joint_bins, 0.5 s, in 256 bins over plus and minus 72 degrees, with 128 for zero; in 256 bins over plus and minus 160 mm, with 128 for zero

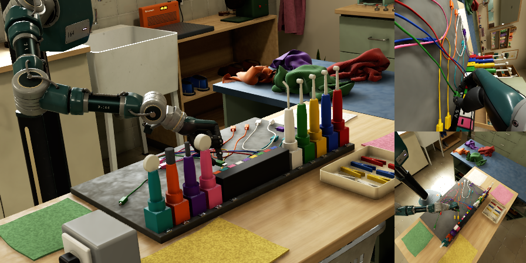R joints 45 47 -59 79 68 -27 -56, 672 -216 63, 56 -19 -80, 40 92 6, 4, tips 16 33 124, 18 59 126, 6 45 63, -10 43 56, -22 42 51. Torso joints 779. Base. Camera 1320 -1634 710, -42 84 -34, 91 41 -8

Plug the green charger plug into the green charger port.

116 140 128 138 128 136 127 0 128 128 128 128 128 128 128 128 128 128 128 128 128 128 128 128 128 128 128
